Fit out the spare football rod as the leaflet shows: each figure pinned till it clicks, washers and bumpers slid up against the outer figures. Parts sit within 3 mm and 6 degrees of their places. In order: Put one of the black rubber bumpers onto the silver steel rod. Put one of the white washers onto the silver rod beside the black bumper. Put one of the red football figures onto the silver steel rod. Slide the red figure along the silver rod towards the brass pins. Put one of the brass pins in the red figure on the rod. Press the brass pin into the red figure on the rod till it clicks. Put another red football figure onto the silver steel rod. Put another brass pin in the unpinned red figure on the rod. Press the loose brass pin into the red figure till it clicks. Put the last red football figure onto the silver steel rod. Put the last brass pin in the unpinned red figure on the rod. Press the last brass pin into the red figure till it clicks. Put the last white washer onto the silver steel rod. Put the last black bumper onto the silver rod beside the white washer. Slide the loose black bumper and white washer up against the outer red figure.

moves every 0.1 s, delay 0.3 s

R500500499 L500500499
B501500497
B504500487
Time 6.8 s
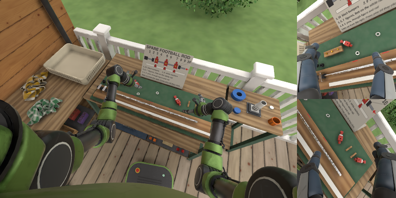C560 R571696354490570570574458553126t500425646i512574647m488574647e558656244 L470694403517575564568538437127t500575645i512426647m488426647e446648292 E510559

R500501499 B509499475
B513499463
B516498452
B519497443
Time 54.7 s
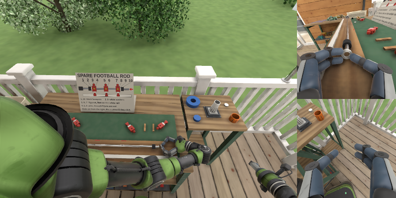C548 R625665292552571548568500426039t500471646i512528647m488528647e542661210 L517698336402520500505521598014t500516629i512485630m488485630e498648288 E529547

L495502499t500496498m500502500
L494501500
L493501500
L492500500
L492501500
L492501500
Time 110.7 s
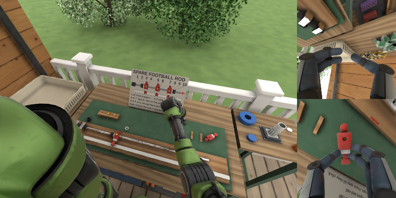C547 R545690363501600496408499460019t500478644i512520646m488509647e542642274 L361668337458577548425500434019t500518629i512483631m488483631e453665269 E529547

R513464483527534527500
R514463482522537529500
R516466480518538530500
R521475476515540530500
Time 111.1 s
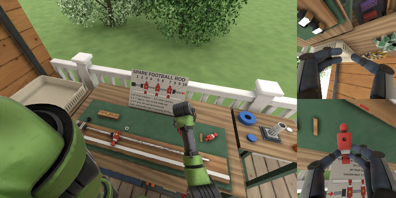C547 R548678360481593533402483490019t500479644i512520646m488509647e548653259 L361668337458577549425500434019t500518629i512483631m488483631e453665269 E529547

R526485471512541529500
R531496467509542529500
R534502464507543529500
R536507462506544529500
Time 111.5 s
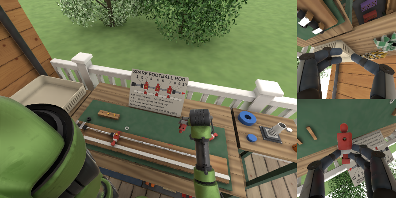C547 R554668353473575560417450526018t500479644i512520646m488509647e553658248 L361668338458577548425500434019t500518629i512483631m488483631e453665269 E529547

R537508462505544528500
R537508462504544528500
R537508462503544528500
R536508462502545528500
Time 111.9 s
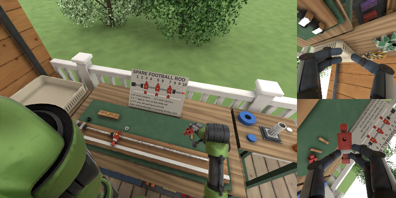C547 R565669342485562577459425552018t500479644i512520646m488509647e555663233 L361668338458577549425500434019t500518629i512483631m488483631e453665269 E529547

R536508462501545527500
R537507463500545527500
R537507463499545527500
R536508463498545527500
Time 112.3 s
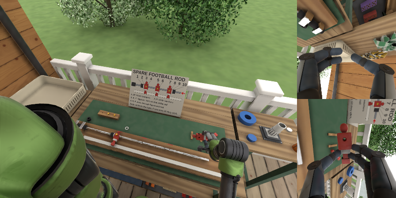C547 R578671329507558581513419557018t500479644i512520646m488509647e555665221 L361668338458577549425500434019t500518629i512483631m488483631e453665269 E529547

R534510464497545528500t500508498i500494498m500490496
R529516467495544528500t500507498m500491496
R521522471492542529500t500506499i500495499
R512531476488540531500m500492496
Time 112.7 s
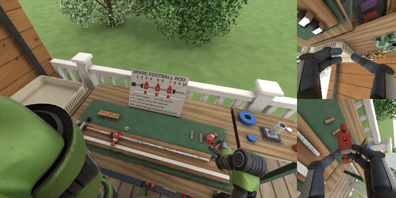C547 R591674317528565570563432538019t500479644i512520646m488509647e553665215 L361668338458577549425500434019t500518629i512483631m488483631e453665269 E529547

R505537480484537532500t500507498
R500540483481534532500t500509498i500495498
R497540485479531531500t500510497i500494498m500492497
R493536488480524526500t500509497i500495498m500493497
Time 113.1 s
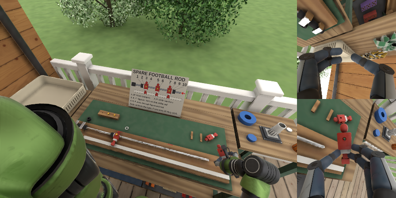C547 R596683308530583547593463507019t500478645i512519646m488509646e554665216 L361668338458577549425500434019t500518629i512483631m488483631e453665269 E529547

R490531492483517520500t500508498
R487522497489510513500t500507498 L500501499
R485515501
R486508502498502503500
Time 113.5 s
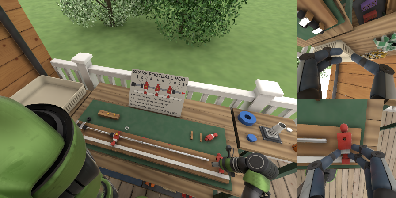C547 R594696304512597520598492482019t500478645i512520646m488509647e558665221 L361668338458577549425500434019t500518629i512483631m488483631e453665269 E529547

R489504502
R494502501
hold
hold
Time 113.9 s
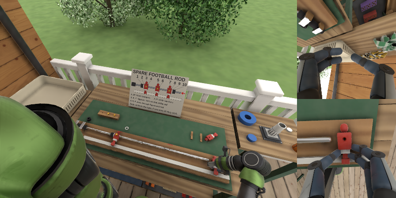C547 R589699304506599514598497478019t500478645i512519646m488509646e558665222 L361668337458577549425500434019t500518629i512483631m488483631e453665269 E529547

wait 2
R498501500
R497501500500501500500
R495501500
R495501500
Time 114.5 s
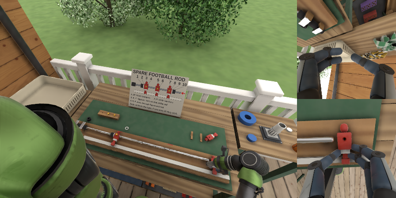C547 R589699304506599515598497478019t500478645i512519646m488509646e558665221 L361668338458577549425500434019t500518629i512483631m488483631e453665269 E529547

R494501501
R494501501
R494501501
R493501501
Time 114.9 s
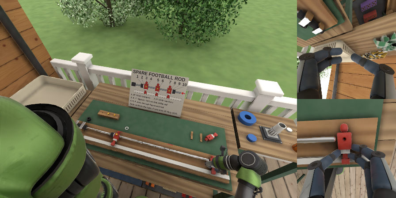C547 R587699304506599514597497477019t500478645i512519646m488509646e557665221 L361668338458577549425500434019t500518629i512483631m488483631e453665269 E529547

R493501501
R493501502t500508498i500493498m500492497
R493501502t500509497i500491497m500491496
R494501501t500508498i500493498m500492497
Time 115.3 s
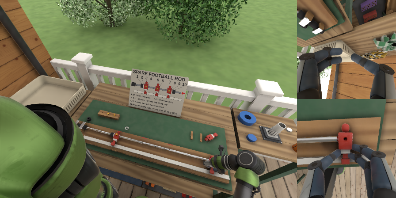C546 R587693308506599514598497478019t500479645i512521646m488509647e560658223 L363661338457577548425500433019t500518629i512483631m488483631e455659270 E529547

R496501501t500507498i500494498
hold
R499501500
hold
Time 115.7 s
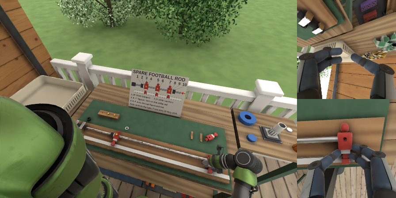C547 R583699305506599514597497477019t500479645i512520645m488509647e556665220 L361668337458577549425500434019t500518629i512483631m488483631e453665269 E529547

hold
R497501500
R495501501
R490501502
R487501503
R482501504
